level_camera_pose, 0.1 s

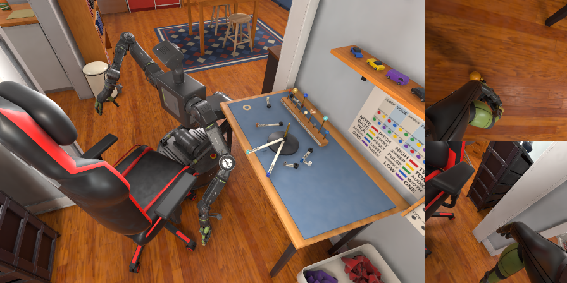R -661 937 1131, 0 100 0, -74 0 -67, 96, tips 15 -12 123, 21 106 124, 4 106 125, -13 107 122, -28 104 102. L -60 1405 478, -28 48 -83, -36 -85 -37, 2, tips 15 -40 123, 23 -58 125, 5 -57 124, -10 -43 56, -22 -42 51. Base. Camera 1604, 0 74 67, 100 1 0
R335734533500600500426500433096t500500500i500500500m500500500r500500500l500500500 L485851369472548417464415463002t500500500i500500500m500500500r500500500l500500500 B500500500

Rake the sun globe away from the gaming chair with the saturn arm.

L485851370472548417463415463000t502479491i498512495m500511495r500501500l501500500
